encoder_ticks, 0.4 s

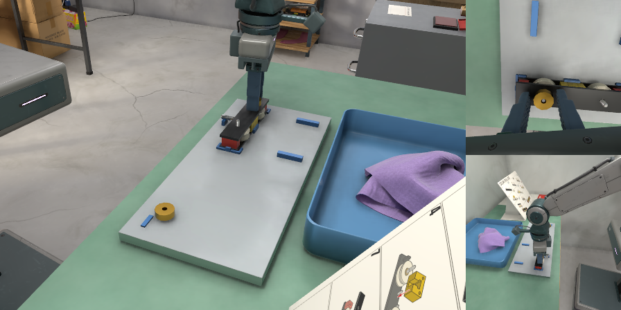R joints -63 51 -45 91 41 56 165, 528 314 57, 0 0 -100, 34 -94 0, 34. Torso joints 482. Camera 844 -314 394, -41 73 -55, 86 51 3
1332,2624,1538,3085,2517,2685,3924,34,482

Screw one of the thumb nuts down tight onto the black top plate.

1363,2601,1591,3084,2464,2665,3714,34,482
